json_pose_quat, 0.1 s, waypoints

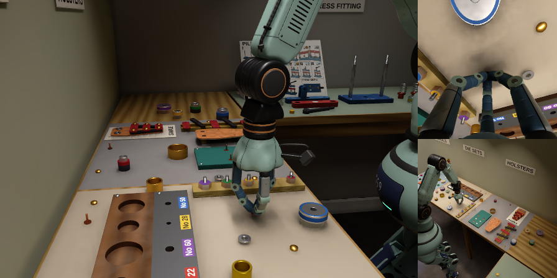R 367 174 25, 0 0 -100, 64 77 0, 0, tips 0 -8 146, 8 4 146, -7 4 146. Base. Camera 378 782 379, 12 -93 -33, -99 -13 0
{"arm": {"position": [0.367, 0.174, 0.025], "rotation": [0.002, 0.341, 0.940, 0.000], "gripper": 0.000, "thumb": [0.000, -0.008, 0.146], "index": [0.008, 0.004, 0.146], "middle": [-0.007, 0.004, 0.146]}, "base": [0.000, 0.000, 0.000]}

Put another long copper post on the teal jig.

{"arm": {"position": [0.363, 0.133, 0.075], "rotation": [0.000, 0.340, 0.940, -0.001], "thumb": [0.000, -0.004, 0.144], "index": [0.002, 0.001, 0.143], "middle": [-0.001, 0.000, 0.143]}}
